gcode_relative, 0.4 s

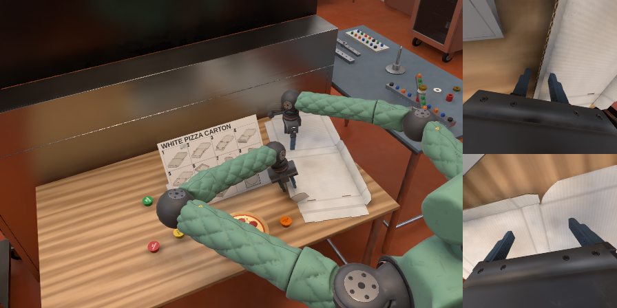R 974 98 901, 0 0 -100, 99 -11 0, 110. L 745 176 840, -4 -31 -95, -10 -95 31, 36. Base. Camera -331 587 2023, 75 -12 -65, -22 -97 -6

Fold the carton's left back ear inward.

T1 G91 G1 X-0.5 Y-0.5 Z0.4 A0.0 B0.0 C0.0 S63.9
T2 G91 G1 X-1.1 Y-8.7 Z-1.6 A1.3 B-0.2 C0.0 S0.0
